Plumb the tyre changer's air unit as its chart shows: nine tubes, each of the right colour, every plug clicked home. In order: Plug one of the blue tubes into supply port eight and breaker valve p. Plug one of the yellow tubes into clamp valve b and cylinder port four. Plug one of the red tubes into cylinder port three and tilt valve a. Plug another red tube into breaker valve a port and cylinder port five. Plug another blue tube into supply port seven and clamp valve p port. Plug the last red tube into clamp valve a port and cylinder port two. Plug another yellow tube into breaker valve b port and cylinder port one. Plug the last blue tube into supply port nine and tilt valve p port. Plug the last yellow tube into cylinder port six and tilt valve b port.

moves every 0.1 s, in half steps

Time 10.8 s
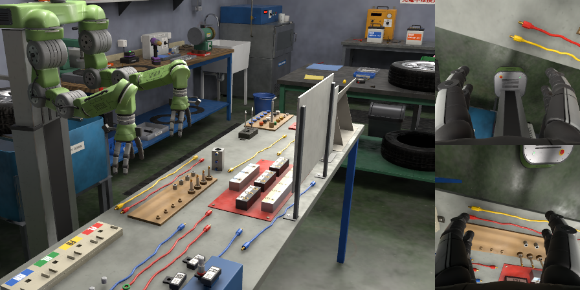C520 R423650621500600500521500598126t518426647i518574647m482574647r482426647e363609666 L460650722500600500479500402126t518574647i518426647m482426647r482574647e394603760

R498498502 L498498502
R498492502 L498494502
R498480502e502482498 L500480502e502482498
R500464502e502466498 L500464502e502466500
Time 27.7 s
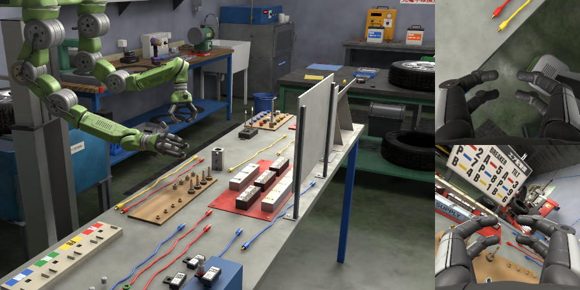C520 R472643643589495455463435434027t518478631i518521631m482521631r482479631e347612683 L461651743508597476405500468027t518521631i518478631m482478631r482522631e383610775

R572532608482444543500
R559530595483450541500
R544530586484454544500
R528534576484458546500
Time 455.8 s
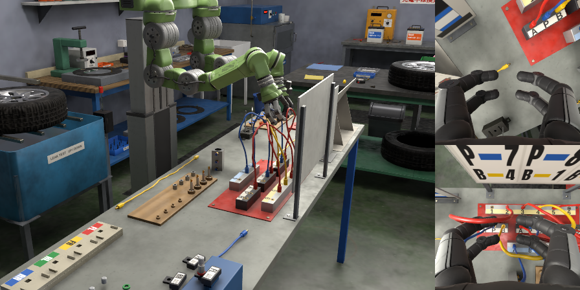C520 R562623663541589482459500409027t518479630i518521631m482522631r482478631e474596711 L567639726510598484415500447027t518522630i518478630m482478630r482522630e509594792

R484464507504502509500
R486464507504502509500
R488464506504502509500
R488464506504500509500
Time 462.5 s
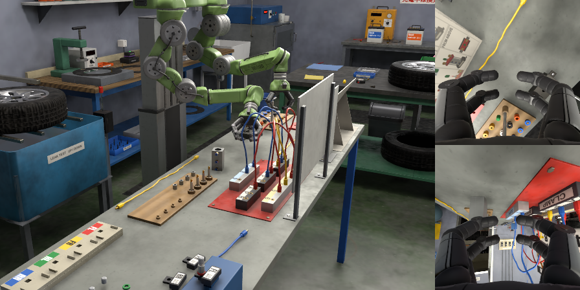C520 R532656709484558420598500481027t518479630i518521631m482522631r482478631e464614749 L576645782502598483401500488027t518522630i518478630m482478630r482522630e508599829

B508559500
B508560499
B507559499
B507556499
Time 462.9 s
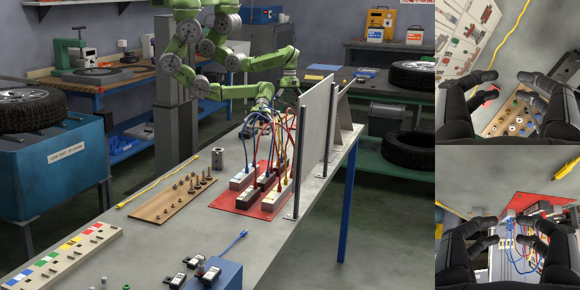C520 R545656727484558420598501481027t518479630i518521631m482522631r482478631e478614770 L589645800502598483401500489027t518522630i518478630m482478630r482522630e522599850

B506551500
B505545500
B504536500
B504526499
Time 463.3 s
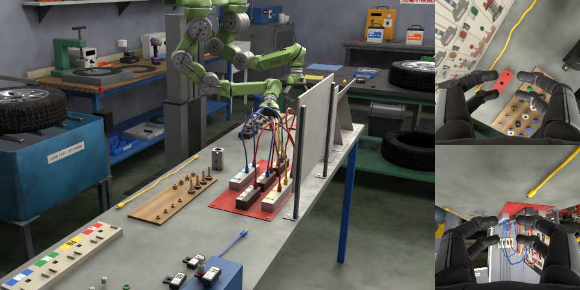C520 R556656744484558420598501480027t518479630i518521631m482522631r482478631e488614786 L600645817502598482401500489027t518522630i518478630m482478630r482522630e533599866

B502516500
hold
hold
hold
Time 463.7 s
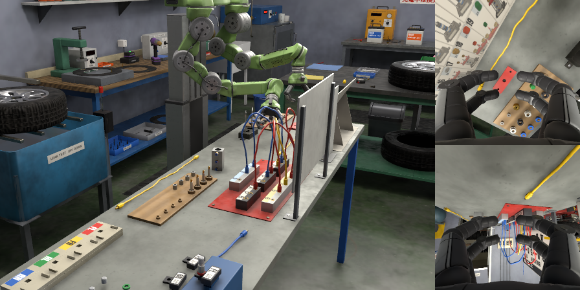C520 R557656747484558420598500480027t518479630i518521631m482522631r482478631e491614789 L602645819502598483401500489027t518522630i518478630m482478630r482522630e535599869

hold
hold
hold
R507504487500504500500
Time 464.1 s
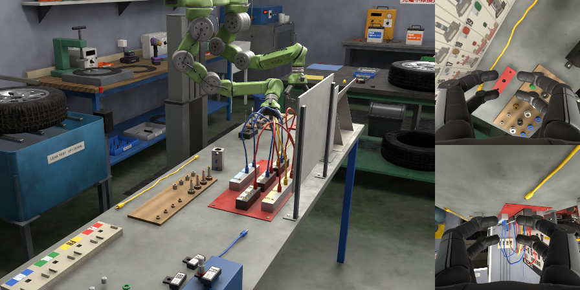C520 R558656747484558420598500480027t518479630i518521631m482522631r482478631e491614789 L602645820502598483401500489027t518522630i518478630m482478630r482522630e535599869

R512512466502510498500
R519520445502516498500
R526524430502520498500
R530526423502522498500
